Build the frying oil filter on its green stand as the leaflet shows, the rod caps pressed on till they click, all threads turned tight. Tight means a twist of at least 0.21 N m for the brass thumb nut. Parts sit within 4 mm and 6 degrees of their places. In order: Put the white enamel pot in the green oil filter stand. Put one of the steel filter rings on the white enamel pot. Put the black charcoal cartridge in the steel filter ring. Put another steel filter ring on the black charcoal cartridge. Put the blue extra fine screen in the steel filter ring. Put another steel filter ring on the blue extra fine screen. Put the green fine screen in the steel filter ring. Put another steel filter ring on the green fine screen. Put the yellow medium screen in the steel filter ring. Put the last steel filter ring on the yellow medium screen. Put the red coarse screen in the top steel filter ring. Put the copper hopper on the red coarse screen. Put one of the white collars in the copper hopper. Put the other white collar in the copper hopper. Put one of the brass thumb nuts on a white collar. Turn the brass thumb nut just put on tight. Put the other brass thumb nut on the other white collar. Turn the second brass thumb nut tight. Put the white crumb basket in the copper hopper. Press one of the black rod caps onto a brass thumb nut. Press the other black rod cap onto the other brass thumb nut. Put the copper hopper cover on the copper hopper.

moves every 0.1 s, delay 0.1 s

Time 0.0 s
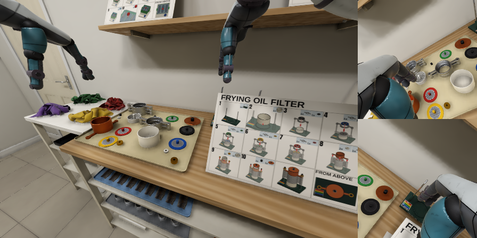C528 R540511353500600500524500597119t521486652i530630654m506630655e629495274 L420513342501600500476501403119t521514652i530370654m506370654e336508248

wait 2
R500501500 L500501500
Re501498500 Le499500500
hold
Re502495499 Le498498500
hold
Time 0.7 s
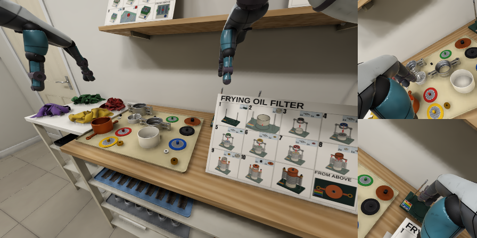C528 R540513353500600500524500597119t521486652i530630654m506630655e630496274 L420514343501600500476501403119t521514652i530370654m506370654e336509248

Re502493498 Le498497501
R500502500e502493498 Le498498501
Re503490497 Le497497501
R500502500e503492498 L500502500e497499502
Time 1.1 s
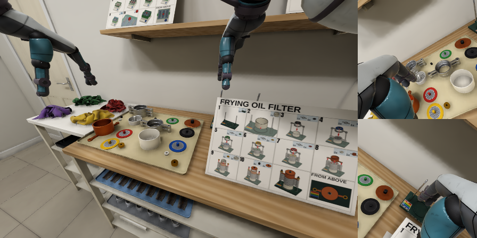C528 R541517354500600500524500597119t521486652i530630654m506630655e631497275 L420518344501600500476501403119t521514652i530370654m506370654e335513249

Re503491498 Le497499502
Re503490498 Le497499503
Re503489498 Le497500503
R500500500e503488497 Le497501503
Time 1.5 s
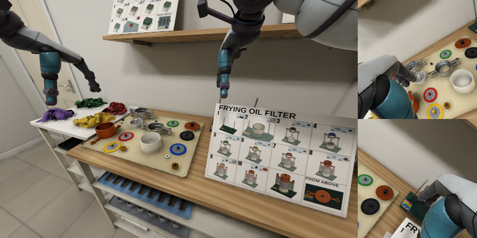C528 R541525356500600500524500597119t521486652i530630654m506630655e632501276 L420527346501600500476501403119t521514652i530370654m506370654e334520252

Re503490498 Le498503504
Re503489498 Le498503504
R500501500e503488498 L500501500e498506506
Re503486497 Le499510508
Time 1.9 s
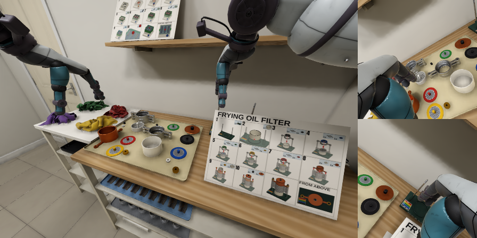C528 R542533358500600500524500597119t521486652i530630654m506630655e633505277 L421534347501600500476500403119t521514652i530370654m506370654e334529256

Re502486497 Le501514510
Re502486497 Le503515510
Re502486497 Le504517511
Re501485497 Le505516509
